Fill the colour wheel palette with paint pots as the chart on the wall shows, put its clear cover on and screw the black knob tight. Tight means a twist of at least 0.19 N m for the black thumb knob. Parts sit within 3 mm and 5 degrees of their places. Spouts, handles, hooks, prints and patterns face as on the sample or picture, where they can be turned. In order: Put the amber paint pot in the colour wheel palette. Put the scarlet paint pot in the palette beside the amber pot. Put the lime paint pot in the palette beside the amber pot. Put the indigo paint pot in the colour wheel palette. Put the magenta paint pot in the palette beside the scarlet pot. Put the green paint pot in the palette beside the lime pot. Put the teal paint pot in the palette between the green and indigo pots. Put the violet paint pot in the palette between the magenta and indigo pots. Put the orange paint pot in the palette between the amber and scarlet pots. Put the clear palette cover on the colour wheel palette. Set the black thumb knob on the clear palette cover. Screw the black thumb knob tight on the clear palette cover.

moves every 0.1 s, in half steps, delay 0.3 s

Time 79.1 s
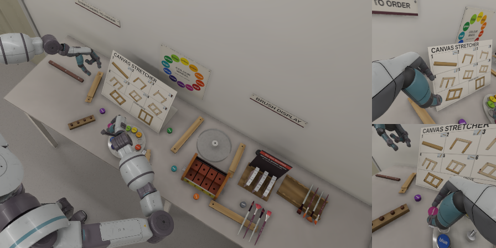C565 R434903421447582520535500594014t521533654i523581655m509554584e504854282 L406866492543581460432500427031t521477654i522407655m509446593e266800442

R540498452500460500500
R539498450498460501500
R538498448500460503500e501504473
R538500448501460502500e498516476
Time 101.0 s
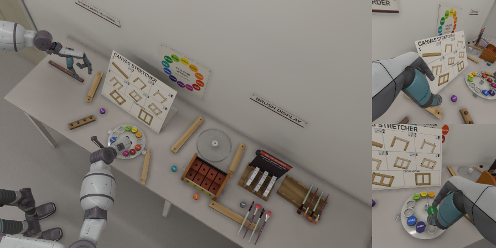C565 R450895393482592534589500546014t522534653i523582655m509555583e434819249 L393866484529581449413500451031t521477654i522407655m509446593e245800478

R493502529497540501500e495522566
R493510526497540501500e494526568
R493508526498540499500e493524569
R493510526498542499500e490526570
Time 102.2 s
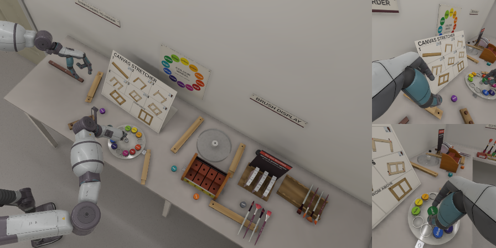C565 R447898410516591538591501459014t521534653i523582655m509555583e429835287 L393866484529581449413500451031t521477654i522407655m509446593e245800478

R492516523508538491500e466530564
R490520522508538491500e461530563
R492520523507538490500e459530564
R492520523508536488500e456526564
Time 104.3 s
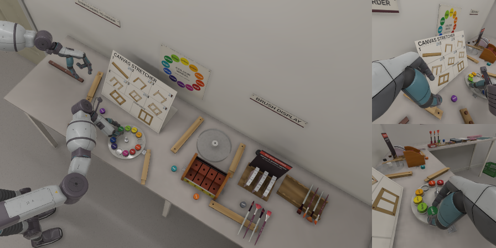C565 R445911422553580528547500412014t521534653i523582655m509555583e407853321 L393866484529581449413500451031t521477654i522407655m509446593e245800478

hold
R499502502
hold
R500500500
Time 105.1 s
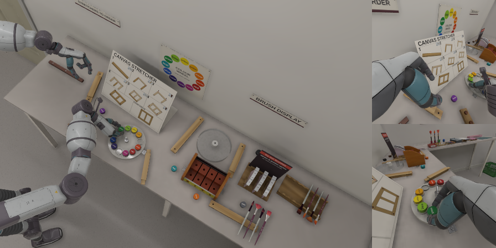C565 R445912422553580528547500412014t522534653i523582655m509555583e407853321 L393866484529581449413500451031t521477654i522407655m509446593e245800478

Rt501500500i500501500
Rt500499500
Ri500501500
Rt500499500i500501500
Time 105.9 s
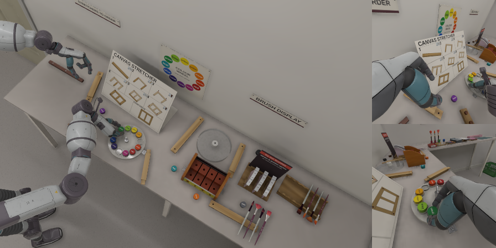C565 R445912422553580528547500412017t522532653i523584655m509555583e407853321 L393866484529581449413500451031t521477654i522407655m509446593e244800478

Rm500500506
Rm500500504
Rm500500503
hold
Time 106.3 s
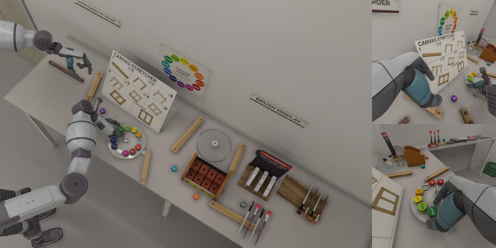C565 R445912422553580528547500412029t522524653i522592655m509554589e407853321 L393866484529581449413500451031t521477654i522407655m509446593e245800478

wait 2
R500496500
R503482499
R508466495e515480495
R526452481e529472481
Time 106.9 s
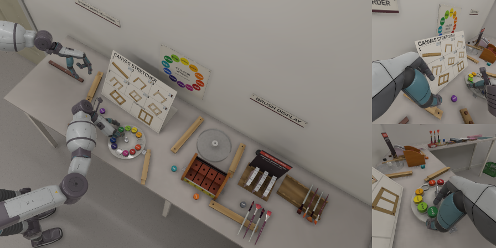C565 R445912422553580528547500412030t522524653i522593655m509554593e407853321 L393866484529581449413500451031t521477654i522407655m509446593e245800478

R549446465e538470463
R570450450e544472447
R582454443500500500500e545470441
R587464440501500498500e543472437
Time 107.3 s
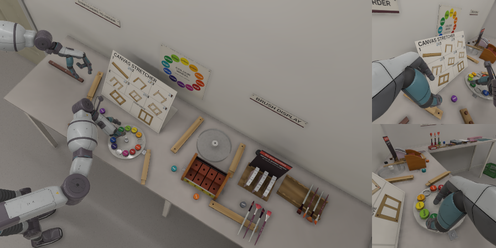C565 R449904420553580528547500412030t522524653i522593655m509554593e410850319 L393866484529581449413500451031t521477654i522407655m509446593e244800478

R587468440e539474437
R588472438e534476436
R589478436e529478437
R590492434501500498500e525482440
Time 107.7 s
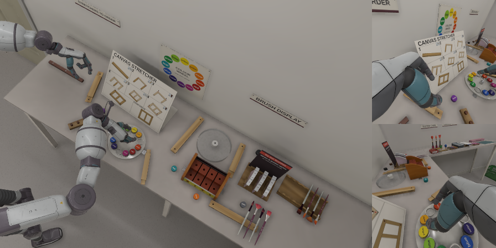C565 R463896409553580528547500411030t522524653i522593655m509554593e420844307 L393867484529581449413500451031t521477654i522407655m509446593e245800478

R590500435e521484442
R590512435e516492446
R589518436501500498500e513496451
R588526438e509500456
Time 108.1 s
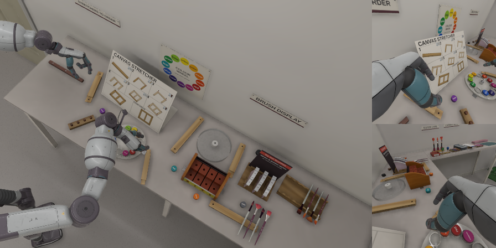C565 R484892395554579529547500412030t522524653i522593655m509554593e426839294 L393866484529581449413500451031t521477654i522407655m509446593e244800478

R585532438e506502461
R584538437501500498500e503506466
R581542441e500508471
R573552447e498512482
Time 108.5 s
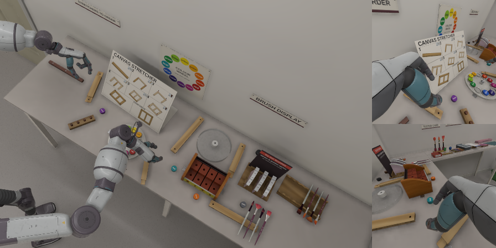C565 R503896381554579529547500411030t522524653i522593655m509554593e429838284 L393866484529581449413500451031t521477654i522407655m509446593e244800478

R559556457499500497500e494516491
R534554474e493520500
R512544489e491518506
R500526500501500498500
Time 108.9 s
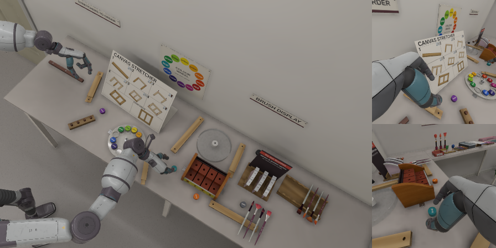C565 R519906370554579529547500412030t522524653i522593655m509554593e429839279 L393866484529581449413500451031t521477654i522407655m509446593e244800478

hold
hold
hold
R500502500
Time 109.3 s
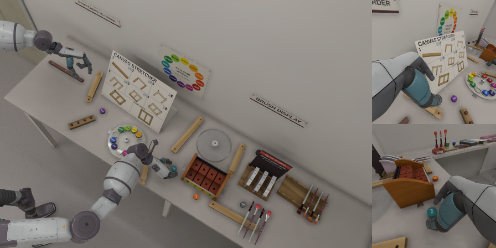C565 R523912367555578529547500412030t522524653i522593655m509554593e427842279 L393866484529581449413500451031t521477654i522407655m509446593e244800478

hold
R503504499t499504500i500494500
R507506500t499505500i500493500
R509510501t500505500i501493500
R507512500t500505500i501493500
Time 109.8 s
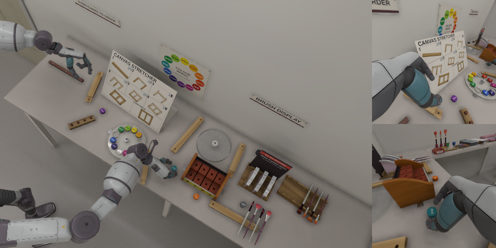C565 R522913367555578529547500412030t522524653i522593655m509554593e427843279 L393866484529581449413500451031t521477654i522407655m509446593e245800478

R503510499t500504500i501493500
R501504498t500504500i501493500
R500500500t500505500i501493500
Rt500502499i500496499
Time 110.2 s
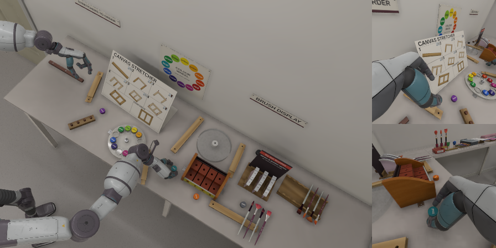C565 R524915367555578529547500412020t521529653i523585655m509554593e427843281 L393866484529581449413500451031t521477654i522407655m509446593e244800478

Rt500505499i500495498m500500497
Rm500499496
Rt501508499i501493499
R500490500i501493499m500500496
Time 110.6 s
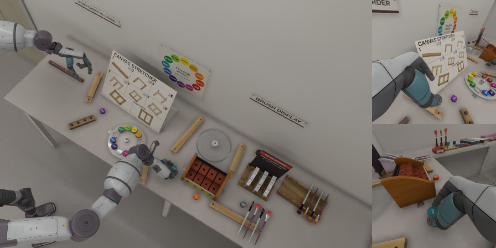C565 R524915367555578529547500412016t521531654i523580656m509554593e427844281 L393866484529581449413500451031t521477654i522407655m509446593e244800478

R500472500m500500496
R487452508
R465438520m500500497e511474486
R439438535500498500500e512474489
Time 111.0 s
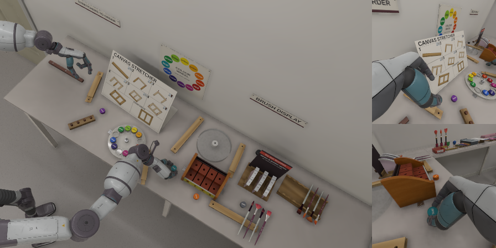C565 R524915367555578529547500412015t521532653i523580656m509554588e427844281 L393867484529581449413500451031t521477654i522407655m509446593e244800478

R424442544500496500500e509480494
R412454548499494502500e503490502
R409458553499494502500e500494512
R407464554e499498521
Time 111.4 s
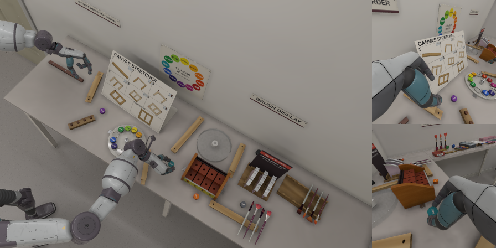C565 R517903371555578530547500412015t521532653i523580656m509554584e429839278 L393866484529581449413500451031t521477654i522407655m509446593e244800478

R405472555499496502500e497502527
R402480556499494502500e495506530
R401484557500494500500e490506537
R399496556500496500500e486512543
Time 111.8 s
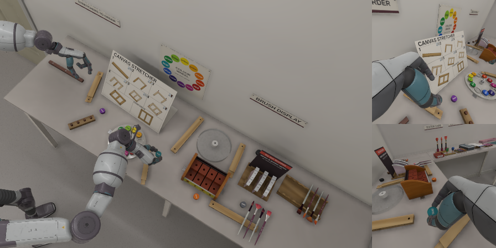C565 R501895380554578531550500414015t521532653i523580656m509554584e429838279 L393866484529581449413500451031t521477654i522407655m509446593e245800478

R399508556499496502500e483518548
R401516557499494502500e480524549
R402522556500494500500e476526551
R404530552500496500500e473530552
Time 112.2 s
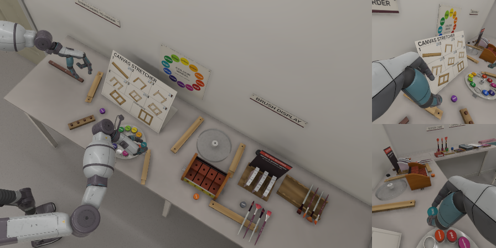C565 R481891391553578533553500415015t521532653i523580656m509554584e427839286 L393866484529581449413500451031t521477654i522407655m509446593e245800478

R407532552500496500500e470530554
R409538548499496502500e466532552
R417540547500496500500e465530551
R437542535e469528540
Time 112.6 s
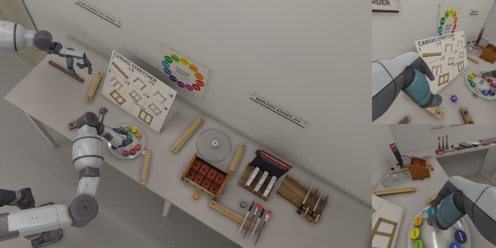C565 R457896404552578535556500417015t521532653i523580656m509554584e423845297 L393866484529581449413500451031t521477654i522407655m509446593e245800478

R464544519499498502500e478524524
R487530508
R497514501
hold
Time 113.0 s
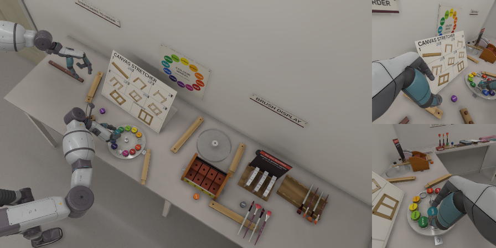C565 R440904414551578536559500419015t521532653i523580656m509554584e416851307 L393867484529581449413500451031t521477654i522407655m509446593e245800478

hold
hold
R500508500
R500514500e492520495
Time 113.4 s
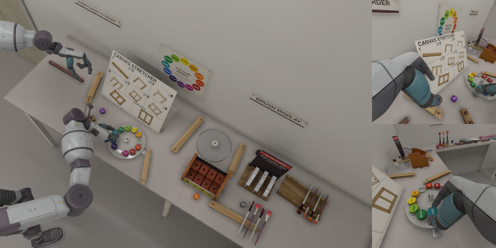C565 R439908414550578536559500419015t521532653i523580656m509554584e414853308 L393866484529581449413500451031t521477654i522407655m509446593e245800478

R498516499e485528493
R501514498e485528493
R501510498501500498500e487522494
R500510500e487522494
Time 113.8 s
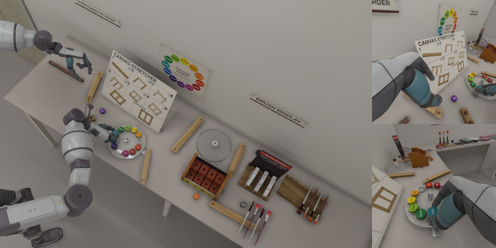C565 R439910415550579536559500419015t521532653i523580656m509554584e413855308 L393866484529581449413500451031t521477654i522407655m509446593e244800478

R500506500
hold
hold
hold
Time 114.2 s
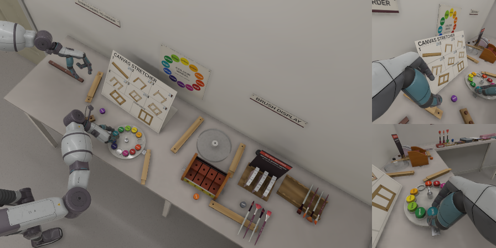C565 R438912414550578537559500419015t521531654i523579656m509554584e410860307 L393866484529581449413500451031t521477654i522407655m509446593e244800478

Rt501505499i501495499m500501499
Rt500502500i500498500m500500499
Rt500499500i500501500m500499500
Rm500499501
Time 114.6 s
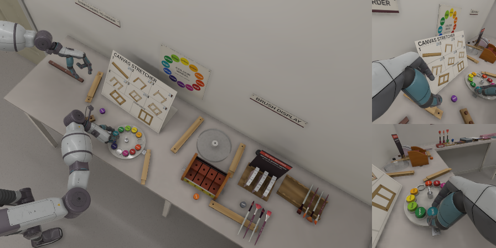C565 R439912414550578537559500419015t521531654i523579655m509554584e410860307 L393866484529581449413500451031t521477654i522407655m509446593e244800478

Rt500499500i500501500
Rt500499500i500501500
Rt500497500i499503500
Rt500494499i499507499m500500502
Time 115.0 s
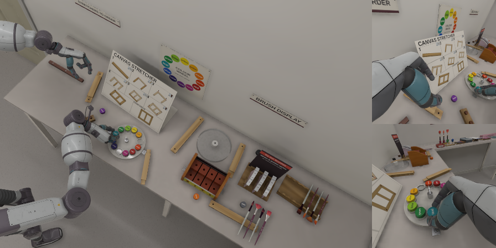C565 R439912414550578537559500419017t521530654i523581656m509554584e410860307 L393866484529581449413500451031t521477654i522407655m509446593e244800478

Rt500492500i498510499m500499504
Ri499510499m500499504
Rt500497500i499506500m500499504
Rt501500500m499501505
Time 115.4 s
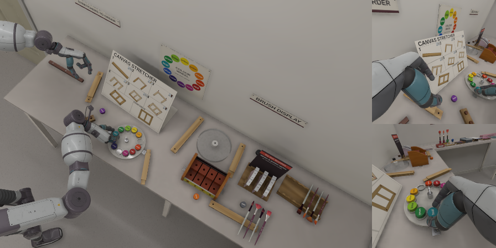C565 R439912414550578537559500419021t521527654i523584656m509554585e410860307 L393866484529581449413500451031t521477654i522407655m509446593e245800478

Rt500502500
Rm500502503
R500496500t500501500 L501502498
R500482500 L507512490
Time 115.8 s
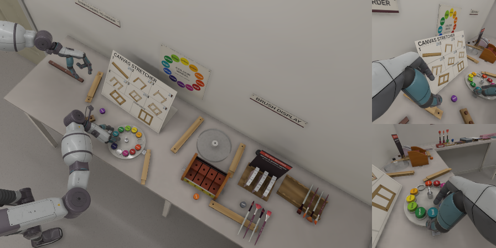C565 R439912414550578537559500419031t521521653i522593655m509553589e410860307 L393866484529581449413500451031t521477654i522407655m509446593e245800478

R500462500500498500500 L515526481
R500436500500494500500e523472491 L523544468
R503416499500488500500e533458486 L533558457
R506400499499478502500e542448472 L539568447
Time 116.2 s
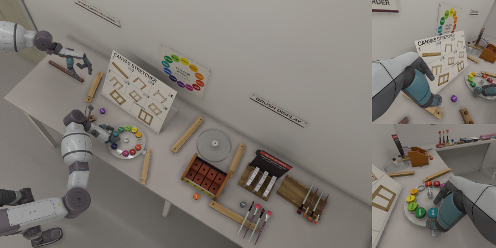C565 R439912414550578537559500419030t521523654i521593655m509554593e410860307 L393867484529581449413500451031t521477654i522407655m509446593e245800478

R506392499498470503500e547440461 L541574443
R504386498499464502500e548434455 L543576442
R504386498499462502500e548432452 L541578443
R505388496499462502500e543432452 L539580447
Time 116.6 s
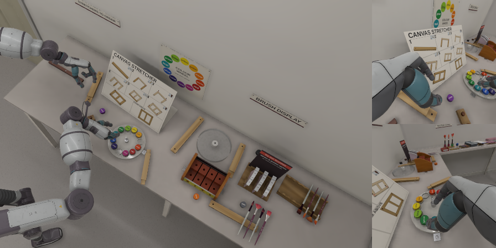C565 R438897414548578540564500423030t521523653i521593655m509554593e417852303 L399876476529581448413500451031t521477654i522407655m509446593e252803480

R506386499499462502500e538432453 L537580450
R504384500499462502500e533430452 L533576457
R506388499498462503500e529432455 L523574468
R506394499499464502500e526438457 L512560482
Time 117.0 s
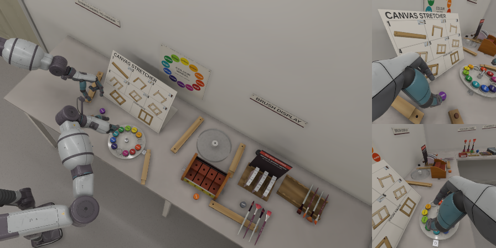C565 R439872414534580550583499444030t521523653i521593655m509554593e426838294 L408895463529581448413500451031t521477654i522407655m509446593e265808481

R506404499499466502500e521444461 L504542493
R500426500499474502500e514458471 L502520501
R503448499500484500500e508472481 L499506502
R502476501502492501500e504488491
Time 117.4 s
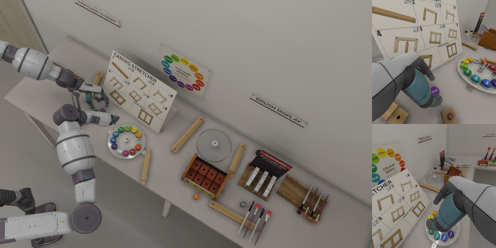C565 R439848414519581555595500468030t521523653i521593655m509554593e433824284 L414910456529581448413500451031t521477654i522407655m509446593e274814481

R503490499
hold
hold
hold
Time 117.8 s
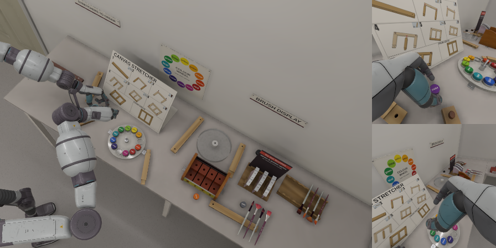C565 R439837414511582556598500481030t521523653i521593655m509554593e435817280 L414912456529581449413500451031t521477654i522407655m509446593e275816481

L500500500
L503506499t500495500i500504500
L507512500t500494500i500505500
L507518500t500494500i500505500
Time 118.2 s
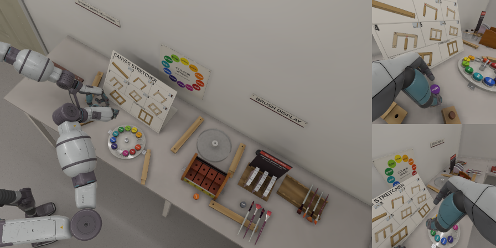C565 R439837414511582557598500481030t521523653i521593655m509554593e435817280 L414912456529581449413500451031t521477654i522407655m509446593e275816481

L504520500t500494500i501505500
L502516501t500495500i501505500
L500508500t500495499i501505500
Lt500494499i500505500
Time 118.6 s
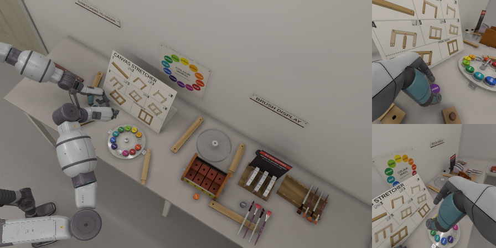C565 R439837414511582557598500481030t521523653i521593655m509554593e435817280 L415914456529581449413500451023t521472654i522412655m509446593e277817480

Li500505500
Lt500499500i500502500
Lt501497499i501505499m500500497
Lm500501496
